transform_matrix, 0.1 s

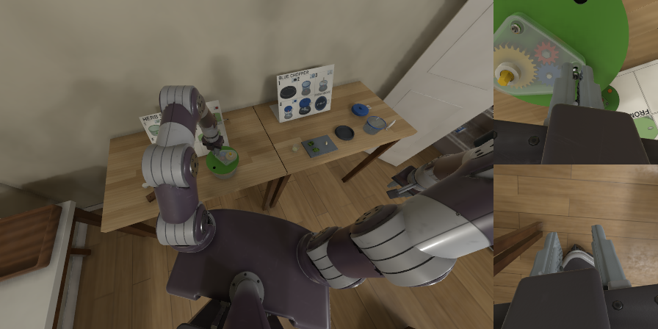R 337 -477 316, 23 -25 -94, -72 -70 1, 34. L 469 273 147, 0 0 -100, 6 100 0, 8. Base. Camera 8 13 871, 50 10 -86, 20 -98 0
right matrix: 0.659 -0.715 0.233 0.337 -0.671 -0.699 -0.246 -0.477 0.339 0.006 -0.941 0.316; gripper: 0.034
left matrix: -0.998 0.063 -0.001 0.469 0.063 0.998 0.002 0.273 0.002 0.002 -1.000 0.147; gripper: 0.008
base: 0.000 0.000 0.000

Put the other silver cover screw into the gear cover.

right matrix: 0.659 -0.715 0.232 0.337 -0.671 -0.699 -0.247 -0.477 0.339 0.007 -0.941 0.316
left matrix: -0.998 0.064 -0.002 0.470 0.064 0.998 0.002 0.274 0.002 0.002 -1.000 0.143; gripper: 0.000
